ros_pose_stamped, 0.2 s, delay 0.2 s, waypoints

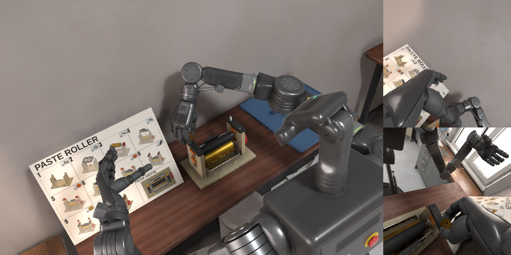R 503 125 169, 0 0 -100, -55 83 0, 21, tips 15 27 124, 21 62 125, 4 63 126, -12 57 122, -27 58 109. L 355 367 360, 47 -88 6, -88 -47 -3, 96, tips 15 12 123, 21 -106 124, 4 -106 125, -13 -107 122, -28 -104 102. Base. Camera -253 456 1002, 66 -30 -69, -51 -85 -11
right_pose: {position: {x: 0.5026, y: 0.1247, z: 0.1688}, orientation: {x: -0.288, y: 0.958, z: -0.001, w: 0.001}}
right_gripper: {position: 0.0210}
right_thumb: {thumb_x: 0.0151, thumb_y: 0.0266, thumb_z: 0.1242}
right_index: {index_x: 0.0209, index_y: 0.0621, index_z: 0.1254}
right_middle: {middle_x: 0.0042, middle_y: 0.0630, middle_z: 0.1258}
right_ring: {ring_x: -0.0123, ring_y: 0.0567, ring_z: 0.1220}
right_little: {little_x: -0.0270, little_y: 0.0585, little_z: 0.1095}
left_pose: {position: {x: 0.3552, y: 0.3666, z: 0.3602}, orientation: {x: 0.581, y: -0.360, z: 0.630, w: 0.368}}
left_gripper: {position: 0.0960}
left_thumb: {thumb_x: 0.0150, thumb_y: 0.0120, thumb_z: 0.1231}
left_index: {index_x: 0.0211, index_y: -0.1056, index_z: 0.1242}
left_middle: {middle_x: 0.0040, middle_y: -0.1062, middle_z: 0.1253}
left_ring: {ring_x: -0.0126, ring_y: -0.1069, ring_z: 0.1215}
left_little: {little_x: -0.0282, little_y: -0.1044, little_z: 0.1022}
base: {forward: 0.0000, left: 0.0000, turn_left: 0.000}

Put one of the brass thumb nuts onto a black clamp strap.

right_pose: {position: {x: 0.5028, y: 0.1255, z: 0.1687}, orientation: {x: -0.095, y: 0.995, z: -0.003, w: -0.001}}
right_gripper: {position: 0.0061}
right_thumb: {thumb_x: 0.0148, thumb_y: 0.0375, thumb_z: 0.1220}
right_index: {index_x: 0.0212, index_y: 0.0565, index_z: 0.1235}
right_middle: {middle_x: 0.0041, middle_y: 0.0567, middle_z: 0.1239}
right_ring: {ring_x: -0.0123, ring_y: 0.0566, ring_z: 0.1221}
right_little: {little_x: -0.0271, little_y: 0.0593, little_z: 0.1095}
left_pose: {position: {x: 0.3551, y: 0.3662, z: 0.3604}, orientation: {x: 0.581, y: -0.361, z: 0.630, w: 0.367}}
base: {forward: 0.0002, left: 0.0008, turn_left: 0.000}
